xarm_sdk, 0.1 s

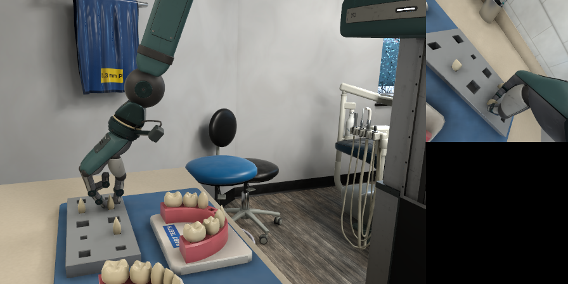R 621 -126 947, -17 -15 -97, 98 2 -18, 1, tips 15 35 125, 16 59 125, 6 44 68. Base. Camera 660 630 1248, -31 -92 -24, -95 32 1
arm.set_servo_cartesian([621.0, -125.6, 947.3, -169.8, 8.1, 92.6])
arm.set_gripper_position(9)
arm.move_thumb(15.2, 35.3, 124.6)
arm.move_index(15.7, 58.9, 125.3)
arm.move_middle(6.0, 43.9, 68.1)
base.move(0.0, 0.0, 0.0)

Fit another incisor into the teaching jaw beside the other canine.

arm.set_servo_cartesian([621.1, -125.5, 950.9, -169.8, 8.1, 92.6])
arm.set_gripper_position(0)
arm.move_thumb(16.3, 46.2, 121.4)
arm.move_index(16.9, 48.5, 121.9)
arm.move_middle(6.0, 43.9, 65.8)
base.move(0.1, 0.0, 0.0)
